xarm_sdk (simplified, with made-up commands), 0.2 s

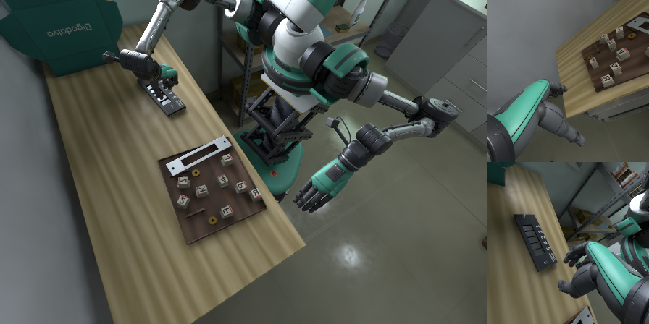R 535 -173 181, 0 0 -100, -81 -59 0, 37, tips 15 21 124, 23 73 125, 6 73 125, -10 40 66, -22 39 59. L 383 416 175, 0 0 -100, -100 1 0, 96, tips 15 12 123, 21 -106 124, 4 -106 125, -13 -107 122, -28 -104 102. Base. Camera 753 457 786, -38 -33 -86, -77 63 9
right.set_servo_cartesian([534.6, -172.6, 181.0, -179.8, 0.0, -54.0])
right.set_gripper_position(329)
right.move_thumb(14.8, 20.9, 124.0)
right.move_index(23.5, 73.1, 125.2)
right.move_middle(6.0, 73.1, 124.9)
right.move_ring(-9.7, 40.4, 66.1)
right.move_little(-21.7, 38.9, 59.1)
left.set_servo_cartesian([383.1, 416.5, 175.3, 179.9, -0.1, -90.5])
left.set_gripper_position(850)
left.move_thumb(15.1, 12.0, 123.1)
left.move_index(21.1, -105.7, 124.2)
left.move_middle(4.0, -106.2, 125.3)
left.move_ring(-12.5, -106.9, 121.5)
left.move_little(-28.1, -104.4, 102.2)
base.move(0.0, 0.0, 0.0)

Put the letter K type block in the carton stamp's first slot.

right.set_servo_cartesian([536.8, -160.0, 169.0, -179.7, 0.3, -70.3])
right.set_gripper_position(333)
right.move_thumb(14.7, 20.6, 124.0)
right.move_index(23.4, 73.3, 125.2)
right.move_middle(6.0, 73.3, 124.9)
right.move_ring(-9.7, 40.4, 66.3)
right.move_little(-21.4, 38.9, 59.1)
left.set_servo_cartesian([383.3, 416.2, 175.2, 179.9, -0.1, -90.5])
